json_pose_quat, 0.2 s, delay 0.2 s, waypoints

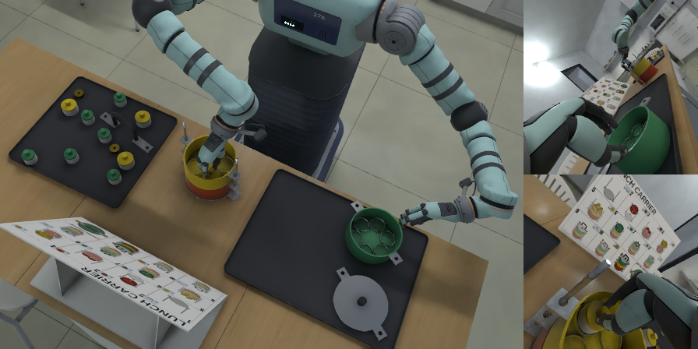R 599 -54 108, 2 -1 -100, 94 -35 2, 3, tips 13 28 104, 14 49 106, 5 38 53. L 507 442 91, 27 -43 -86, -46 73 -51, 27, tips 13 -20 104, 18 -59 105, 4 -59 105. Base. Camera 1118 222 1125, -48 -13 -87, -40 91 8
{"right": {"position": [0.599, -0.054, 0.108], "rotation": [0.007, 0.821, 0.570, 0.006], "gripper": 0.003, "thumb": [0.013, 0.028, 0.104], "index": [0.014, 0.049, 0.106], "middle": [0.005, 0.038, 0.053]}, "left": {"position": [0.507, 0.442, 0.091], "rotation": [0.073, -0.266, 0.927, -0.255], "gripper": 0.027, "thumb": [0.013, -0.020, 0.104], "index": [0.018, -0.059, 0.105], "middle": [0.004, -0.059, 0.105]}, "base": [0.000, 0.000, 0.000]}

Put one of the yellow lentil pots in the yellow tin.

{"right": {"position": [0.598, -0.054, 0.104], "gripper": 0.006, "thumb": [0.013, 0.025, 0.104], "index": [0.014, 0.052, 0.106]}, "left": {"middle": [0.004, -0.060, 0.105]}}
